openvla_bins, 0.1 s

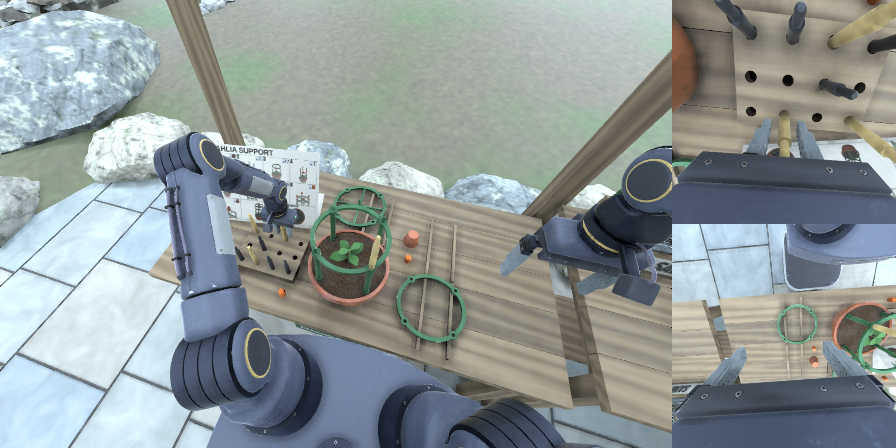R 346 88 449, 0 58 81, -96 -23 16, 110. L -187 29 976, 0 58 81, -96 -23 16, 36. Base. Camera 899, 0 -58 -81

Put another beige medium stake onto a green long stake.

128 128 128 128 128 128 255 128 128 128 128 128 128 0 128 128 128
